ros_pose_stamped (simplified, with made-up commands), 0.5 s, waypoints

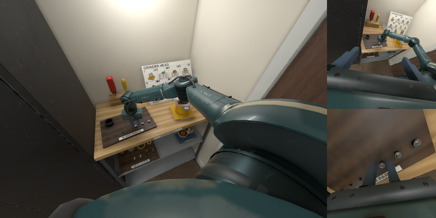R 558 -190 34, 0 0 -100, -55 -84 0, 26. L 295 182 587, 54 -59 -60, -60 -77 21, 110. Base. Head -38 42. Camera 95 -52 573, 58 -46 -67, -62 -78 0
right_pose: {position: {x: 0.5577, y: -0.1904, z: 0.0342}, orientation: {x: 0.959, y: -0.285, z: 0.001, w: 0.000}}
right_gripper: {position: 0.0263}
left_pose: {position: {x: 0.2951, y: 0.1823, z: 0.5872}, orientation: {x: 0.860, y: -0.249, z: 0.382, w: 0.231}}
left_gripper: {position: 0.1100}
base: {forward: 0.0000, left: 0.0000, turn_left: 0.000}
head: {pan: -0.669, tilt: 0.732}

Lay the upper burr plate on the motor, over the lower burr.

right_gripper: {position: 0.0103}
left_pose: {position: {x: 0.2950, y: 0.1823, z: 0.5871}, orientation: {x: 0.860, y: -0.249, z: 0.382, w: 0.231}}
base: {forward: 0.0002, left: 0.0002, turn_left: 0.001}
